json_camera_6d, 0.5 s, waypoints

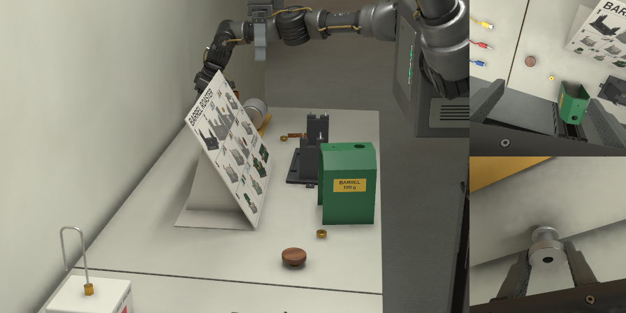R -126 -177 2288, -36 80 47, -32 37 -87, 44. L 53 -218 1314, 3 93 38, 8 -38 92, 110. Base. Camera 754, -3 -93 -38
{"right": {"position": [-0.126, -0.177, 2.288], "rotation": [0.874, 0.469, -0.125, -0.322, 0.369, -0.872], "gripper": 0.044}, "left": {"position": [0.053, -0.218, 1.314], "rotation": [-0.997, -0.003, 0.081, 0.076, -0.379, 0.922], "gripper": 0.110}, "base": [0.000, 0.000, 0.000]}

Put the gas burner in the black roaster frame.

{"right": {"position": [-0.077, -0.188, 2.196], "rotation": [0.948, 0.308, 0.077, -0.080, 0.465, -0.882], "gripper": 0.034}, "left": {"position": [0.055, -0.219, 1.314], "rotation": [-0.997, -0.004, 0.080, 0.076, -0.379, 0.922], "gripper": 0.110}, "base": [0.000, 0.000, 0.000]}
